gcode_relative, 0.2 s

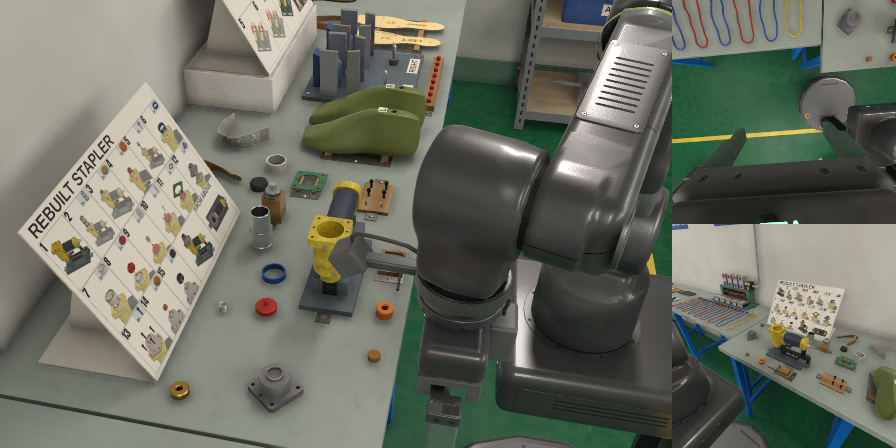R 248 407 1159, 0 0 -100, 0 -100 0, 110. Base. Camera 261 821 1673, 15 -77 -62, -98 -20 1

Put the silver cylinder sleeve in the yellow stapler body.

G91 G1 X-0.1 Y0.2 Z-11.5
